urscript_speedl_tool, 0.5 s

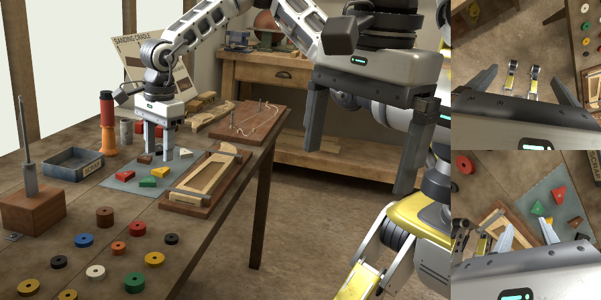R -123 342 814, 1 100 0, -73 1 68, 52. L 150 162 396, 0 100 0, -58 0 82, 110. Camera 439, 3 37 93, 100 -7 0

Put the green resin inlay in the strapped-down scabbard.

speedl(in_tool([0.006, 0.063, 0.082, 0.00, 0.00, 1.26]), a=5) # right
rq_move(146) # right
speedl(in_tool([0.000, 0.000, 0.000, 0.00, 0.00, 0.00]), a=5) # left
rq_move(0) # left
